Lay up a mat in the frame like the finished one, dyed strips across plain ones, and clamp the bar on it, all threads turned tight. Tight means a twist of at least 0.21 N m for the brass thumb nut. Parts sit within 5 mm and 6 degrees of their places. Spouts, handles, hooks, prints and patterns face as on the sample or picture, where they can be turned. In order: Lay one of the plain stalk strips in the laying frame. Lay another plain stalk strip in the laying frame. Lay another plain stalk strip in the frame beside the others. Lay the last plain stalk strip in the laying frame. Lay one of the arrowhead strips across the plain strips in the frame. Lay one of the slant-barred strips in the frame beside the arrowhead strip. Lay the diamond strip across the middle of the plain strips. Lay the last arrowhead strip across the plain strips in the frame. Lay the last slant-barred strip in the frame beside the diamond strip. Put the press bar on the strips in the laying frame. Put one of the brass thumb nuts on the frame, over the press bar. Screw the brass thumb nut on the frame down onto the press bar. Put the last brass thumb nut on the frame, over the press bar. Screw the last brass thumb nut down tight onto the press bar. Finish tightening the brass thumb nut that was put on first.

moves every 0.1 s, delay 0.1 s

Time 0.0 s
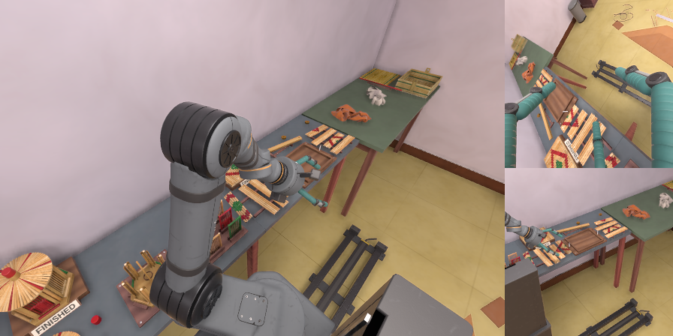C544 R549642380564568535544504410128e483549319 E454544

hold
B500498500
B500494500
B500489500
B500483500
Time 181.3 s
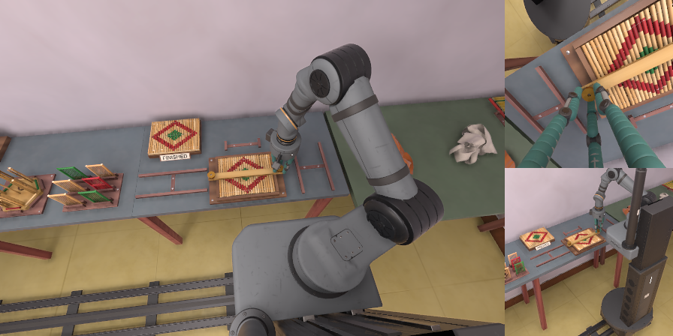C561 R528702366500600500401500484029e541576343 E494561

R499500500500555500500
R499500501501555500500
R499500501501556501500e504504493
R500501501500556501500
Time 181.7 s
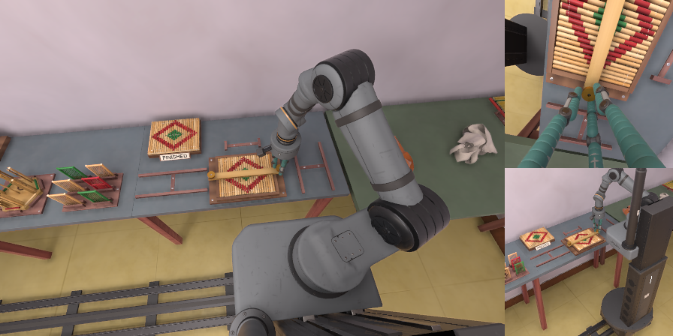C561 R528702366501600500421501561029e542577341 E494561

R500500501500556500500
R500500501500555500500
R500500501501555500500e503505492
R500500500501556500500
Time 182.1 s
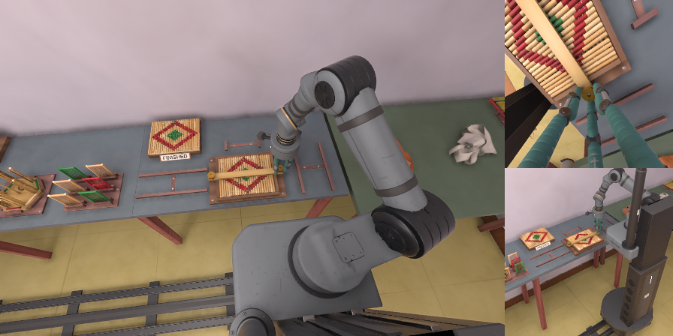C561 R528703366500600499492501600029e543578339 E494561

R500501500500555500500
R500501500500552500507
R500501500500532500500
R500500500500512500500
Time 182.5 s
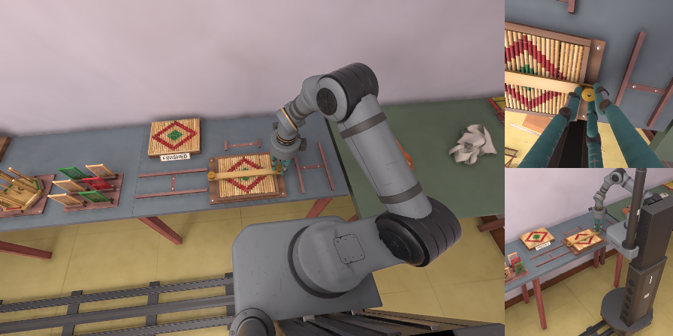C561 R528703366500600500563500578031e544580338 E494561

hold
R500500500500496500500
R500500500500477500500
R500500500500456500500
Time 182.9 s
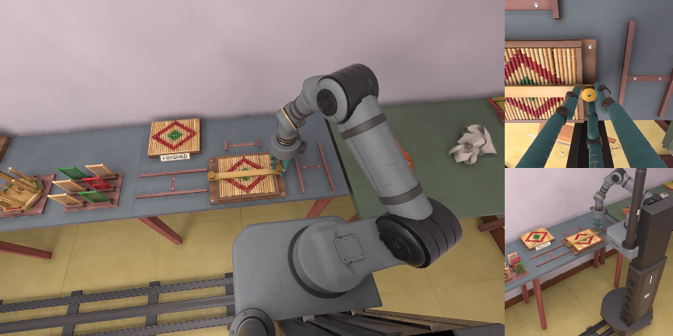C561 R528703366500600500562500579036e544580338 E494561

R500500500500446500500
R500500500500444500500
R501500500500444500500
R500500500500444500500e499500502
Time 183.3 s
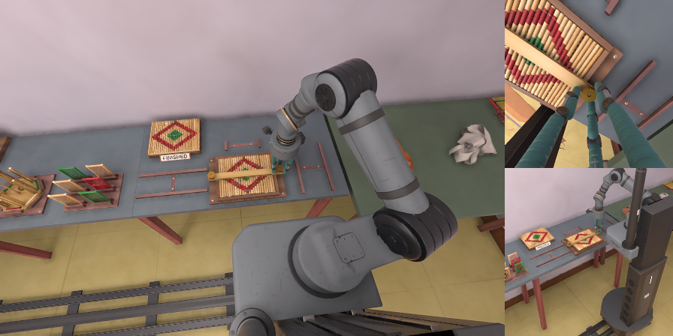C561 R528703366500600500488500599036e543578341 E494561

R500500500500444500500
R500500500500444500500
R500500500500445500500
R500500500500445500500
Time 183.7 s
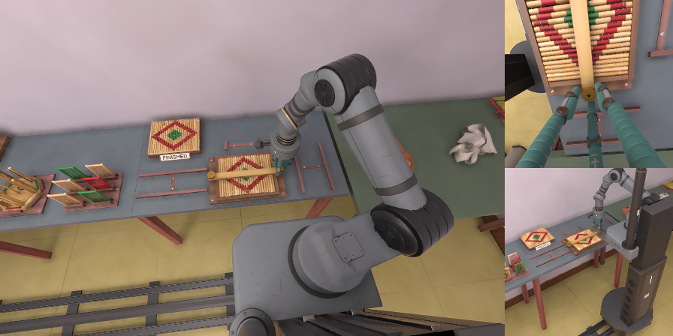C561 R528702366500600500418500558036e542577342 E494561

R500500500500444500500
R500500500500444500500
R500500500500445500500
R500500500500444500500e499499501
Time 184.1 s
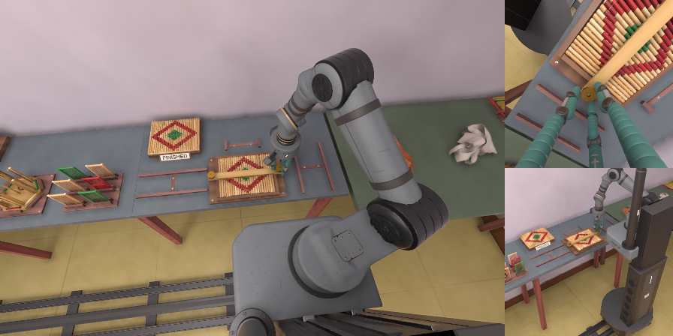C561 R528702366500600500402500479036e541575344 E494561

R500500500500444500500
R500500500500444500500
R500500500500444500500
R500500500500444500500
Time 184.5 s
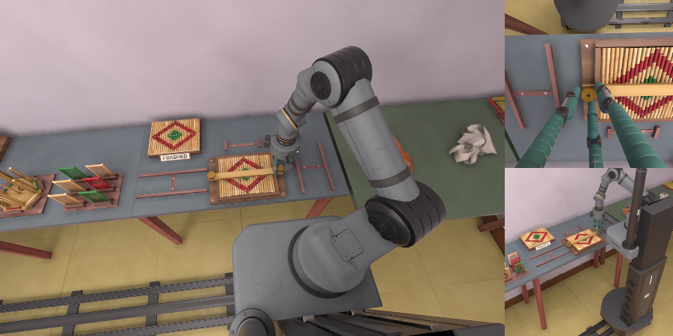C561 R528703366500600500450500413036e540575345 E494561

R500500500500445500500
R500500500500445500500
R500500500500444499500
R500500500501448500500e500499500
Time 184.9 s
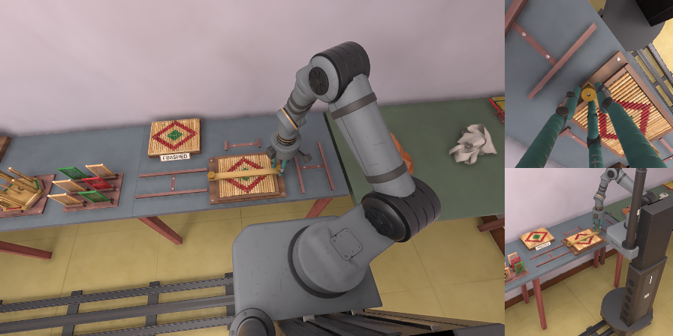C561 R528703366500600500530500405036e539574347 E494561

R500500500501468500500
R501500500500488500500
R500500500
hold
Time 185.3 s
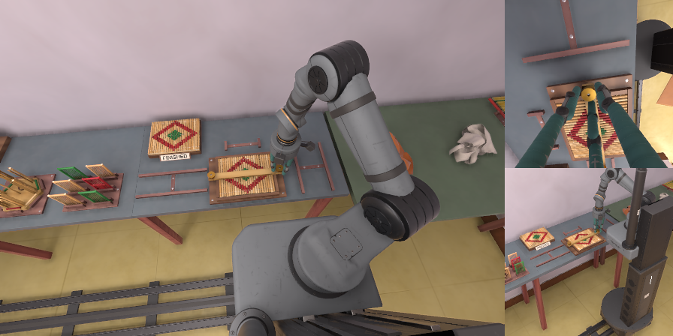C561 R528702366500600500565500424036e539574347 E494561

hold
hold
R500500500500500500491
hold
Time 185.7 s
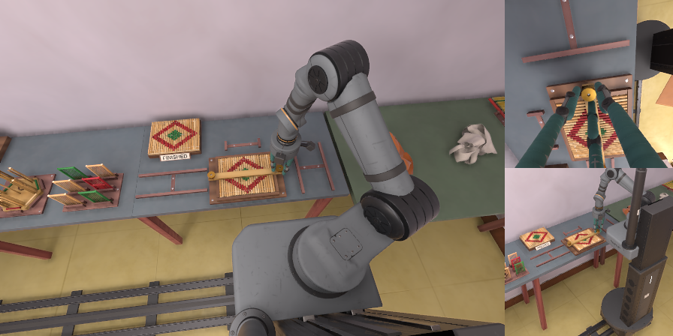C561 R528702366500600500565500424036e539574346 E494561

hold
hold
hold
R499500500500500500497
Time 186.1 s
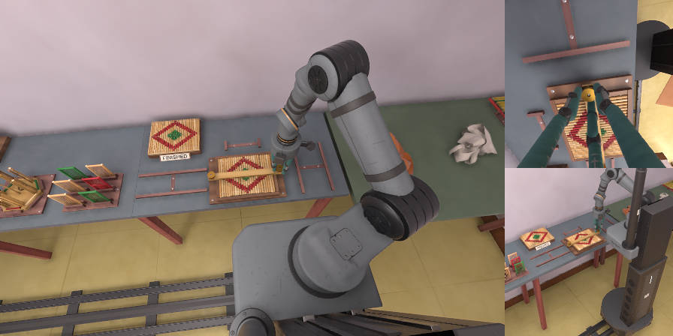C561 R528703366500600500565500424029e539574346 E494561

R499500500500513500500
R499500500500535500500
R499500500500550500500
R499500500500555500500
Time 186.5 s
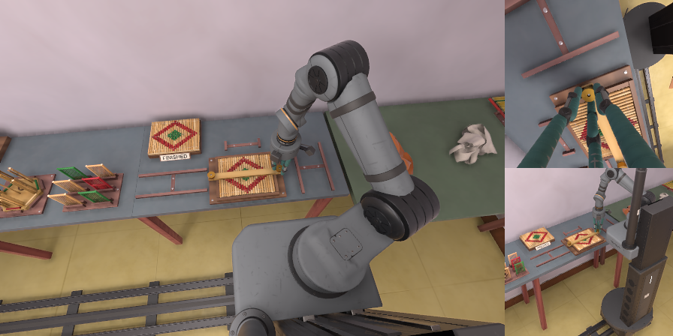C561 R528703366500600500527500404029e539574346 E494561

R499500500500556500500
R499500500500556500500
R499500500500556500500
R499500500500556500500
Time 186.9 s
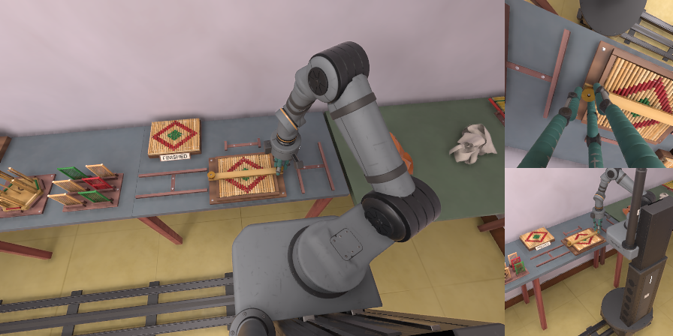C561 R528703366501600500447500415029e539575346 E494561

R499500500500555501500e505504491
R499500500500555501500
R500500500500555500500
R500500501500556500500e503502495
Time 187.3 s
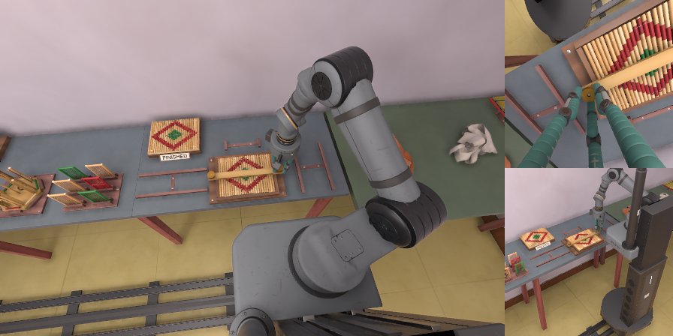C561 R527702366500600500402500481029e541576344 E494561

R500500501500556500500
R500500500501555500500
R500500500501555500500
R500500500500556500500
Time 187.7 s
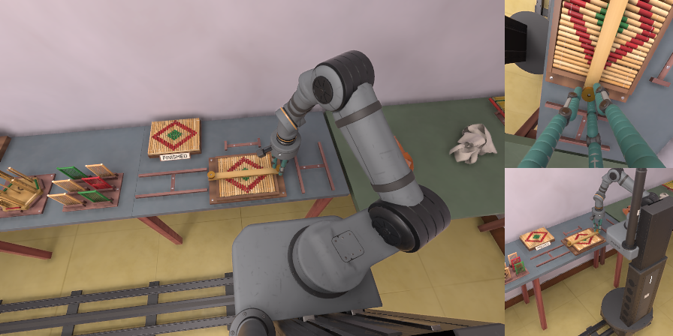C561 R528702366500600500419500559029e542576342 E494561

R500500500500556500500e503504494
R500500500500555500500
R500500500500555500500
R500500500500555500500
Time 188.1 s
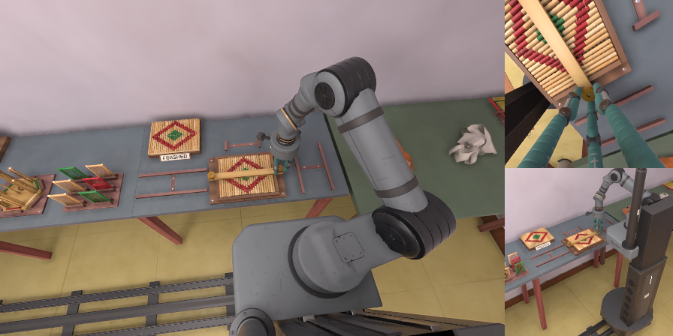C561 R527703366500600500489500599029e543578340 E494561

R500500500500556500500
R500500500500556500500
R500500500500543500507e503504493
R500500500500521500500
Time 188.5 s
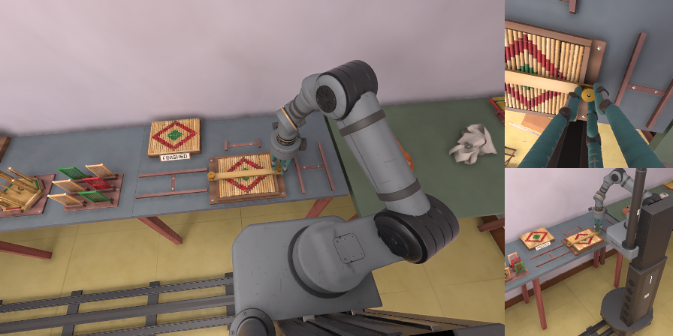C561 R528703366500600500560500580029e544580338 E494561

hold
hold
R500500500500487500500
R500500500500465500500
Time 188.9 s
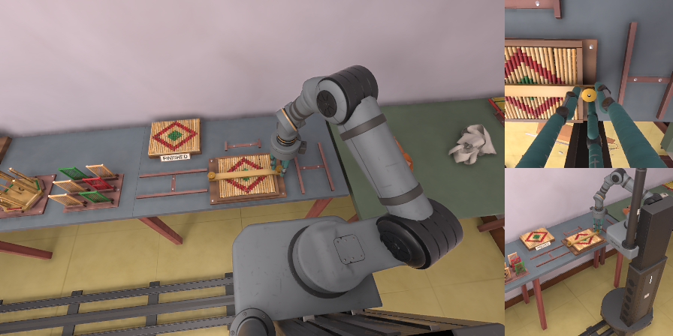C561 R528703366500600500559500581036e544580338 E494561

R500500500501450500500
R500500500500445500500
R500500500500444500500
R500500500500444500500
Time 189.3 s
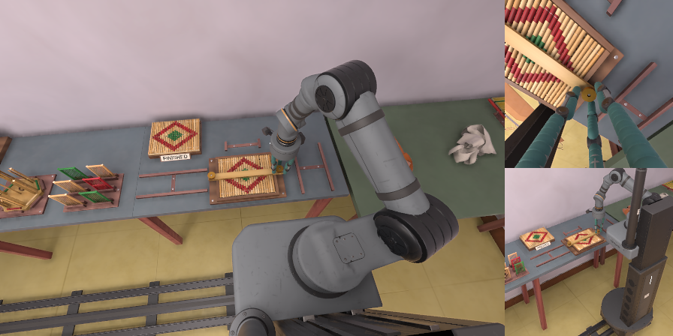C561 R528704366500600500485500599036e543579340 E494561

R500500500500444500500
R500500500500444500500
R500500500500444500500e499499502
R500500500500444500500
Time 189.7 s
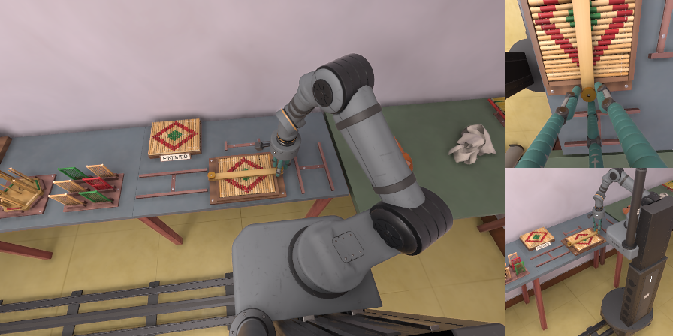C561 R528703366500600500417500555036e542577342 E494561

R500500499500445500500
R500500500500445500500
R500500500500444500500
R501500500500444500500
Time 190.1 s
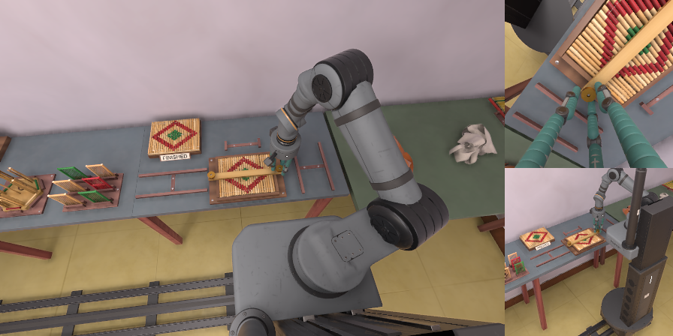C561 R528703366500600500403500476036e541576344 E494561

R500500500500444500500
R500500500500444500500
R500500500500444500500e499500500
R500500500500444500500
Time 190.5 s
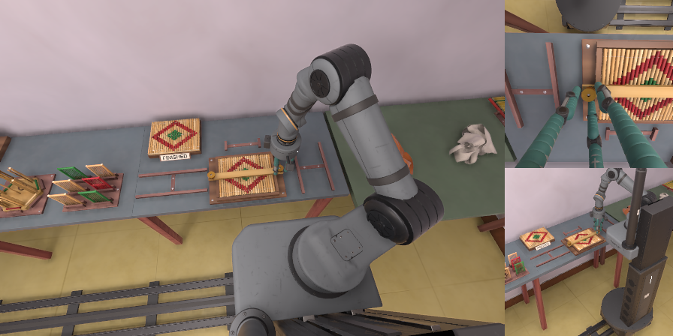C561 R528703366500600500452500412036e541575345 E494561

R500500500500444500500
R500500501501445500500
R500500501501444500500
R500500500500445499500
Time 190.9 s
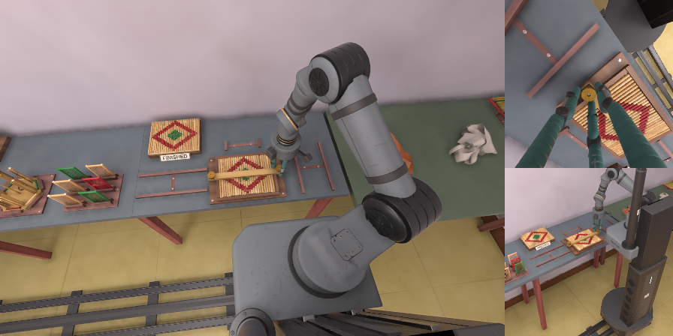C561 R528703366500600500532500405036e540575346 E494561

R500500499500456499500
R500500500500478500500
hold
hold
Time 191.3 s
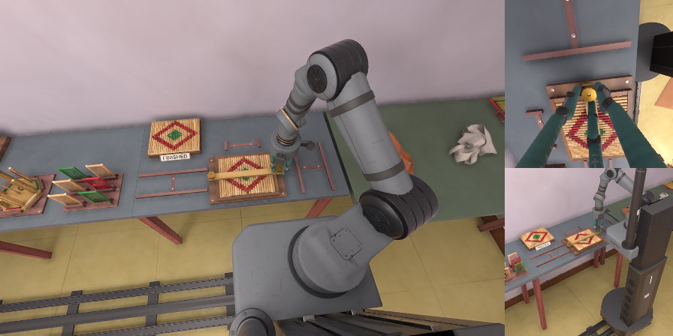C561 R528703366500600500567500426036e539574347 E494561

hold
R500500500500501500490
hold
hold
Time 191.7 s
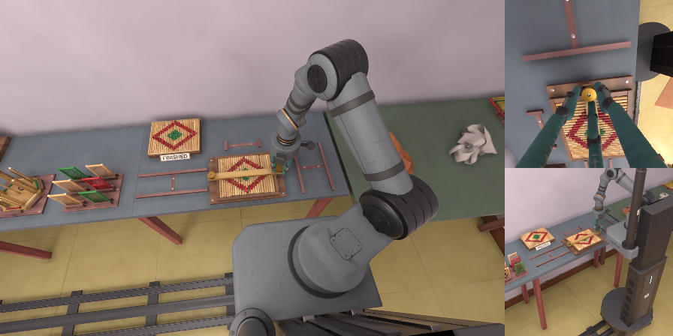C561 R528703366500600500566500425036e539574347 E494561

hold
hold
hold
hold
hold
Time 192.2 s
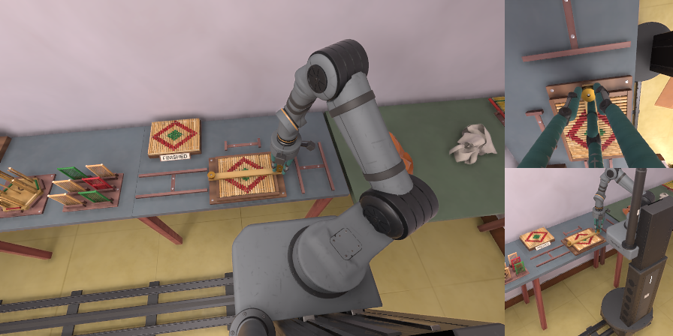C561 R528703366500600500566500425029e539574347 E494561

R499500501500511500500
R499500501500530500500
R499500501500544500500
R499500501500549500500
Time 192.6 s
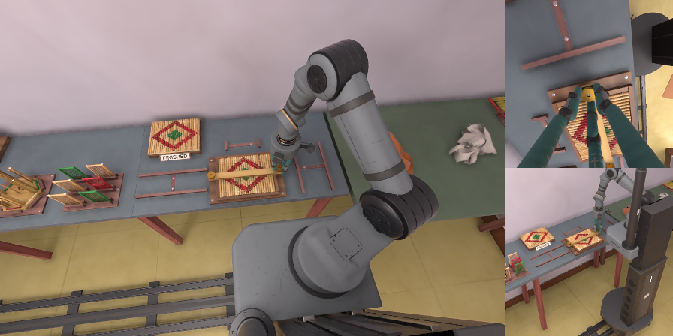C561 R528703366500600500542500409029e539574347 E494561

R500500501500550500500
R500500501500550500500
R500500501500550500500
R500500501500549500500
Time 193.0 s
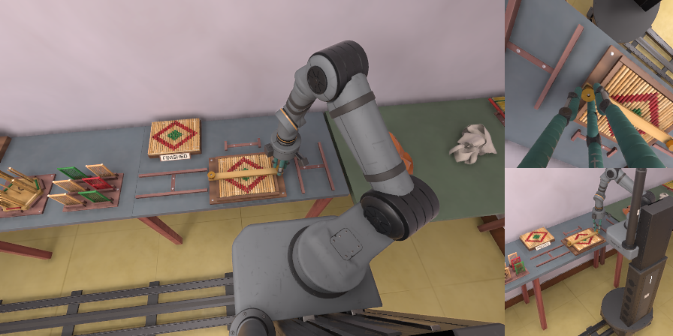C561 R528703366500600500470500405029e539575346 E494561

R500500501500550500500
R500500500500550500500
R500500500500550500500
R500500500500550500500
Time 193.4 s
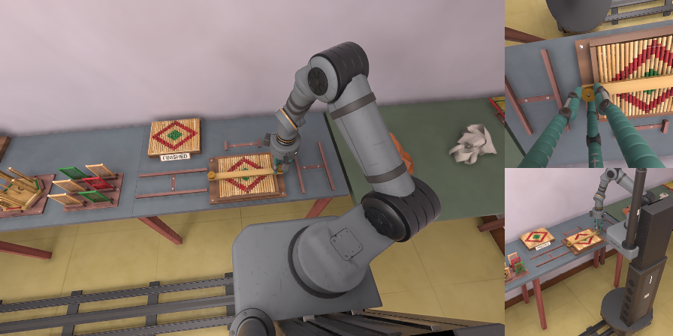C561 R528703366500600500413500450029e540575346 E494561

R500500500500549500500
R500501500500549500500
R500501500500550500500
R500500500500550500500
